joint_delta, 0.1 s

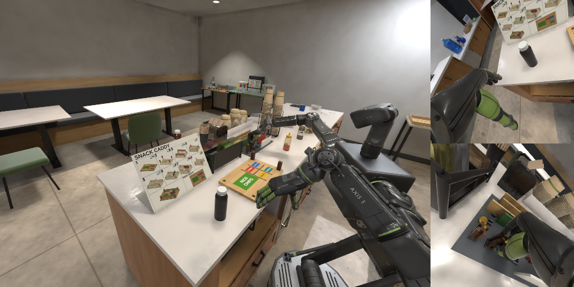R joints -30 106 16 86 80 -46 44, 487 -580 271, 0 0 -100, 86 -50 0, 9, tips 15 29 124, 15 62 126, 6 44 70, -10 40 62, -21 40 56. L joints 113 70 -76 120 86 -93 48, 419 288 453, 0 1 -100, -100 1 0, 96, tips 15 12 123, 21 -106 124, 4 -106 125, -13 -107 122, -28 -104 102. Torso joints 403. Base. Camera 554 786 888, 15 -89 -43, -98 -19 4

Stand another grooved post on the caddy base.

R500500500500500500500491t501508498i501492498m500500497r500500497l500500498 B500500500
